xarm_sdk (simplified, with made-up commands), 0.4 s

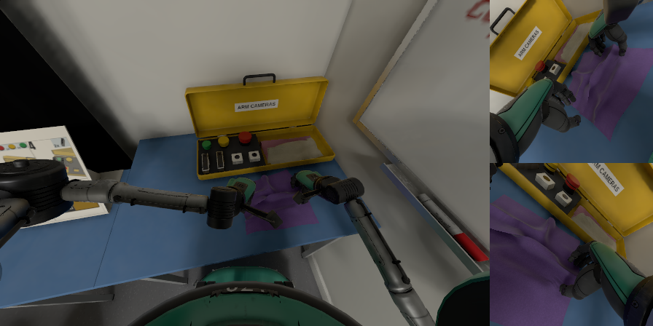R 410 -197 775, 1 0 -100, 97 24 1, 52, tips 15 11 124, 21 78 125, 4 79 125, -13 79 122, -28 81 109. L 345 -5 829, 2 0 -100, -95 33 -2, 30, tips 15 -24 125, 21 -69 125, 4 -69 125, -13 -69 122, -27 -71 110. Base. Head 0 46. Camera 122 0 1314, 62 0 -78, 0 -100 0
right.set_servo_cartesian([410.4, -196.7, 774.6, 179.6, 0.3, 103.8])
right.set_gripper_position(462)
right.move_thumb(15.0, 11.2, 124.2)
right.move_index(20.8, 78.0, 125.5)
right.move_middle(4.1, 78.8, 124.9)
right.move_ring(-12.6, 79.1, 121.8)
right.move_little(-27.5, 81.4, 109.1)
left.set_servo_cartesian([344.8, -4.5, 828.8, -179.1, 0.2, -109.0])
left.set_gripper_position(264)
left.move_thumb(14.7, -24.0, 124.6)
left.move_index(21.4, -68.8, 125.3)
left.move_middle(3.9, -68.8, 124.9)
left.move_ring(-12.7, -69.5, 121.8)
left.move_little(-27.1, -71.5, 109.6)
base.move(0.0, 0.0, 0.0)
head.move(0.0, 45.9)

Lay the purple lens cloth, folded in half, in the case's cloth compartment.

right.set_servo_cartesian([414.2, -195.8, 771.2, 179.5, 0.3, 103.8])
right.set_gripper_position(0)
right.move_thumb(19.1, 57.4, 111.1)
right.move_index(20.8, 54.6, 120.6)
right.move_middle(4.1, 65.5, 122.7)
right.move_ring(-12.6, 72.1, 121.8)
right.move_little(-27.5, 73.9, 109.2)
left.set_servo_cartesian([345.5, -4.7, 828.5, -179.2, 0.2, -109.0])
left.move_thumb(14.7, -24.1, 124.6)
left.move_index(21.5, -68.9, 125.3)
left.move_middle(4.0, -68.5, 125.1)
left.move_ring(-12.7, -69.7, 121.9)
left.move_little(-27.1, -71.6, 109.6)
base.move(0.0, -0.1, 0.0)
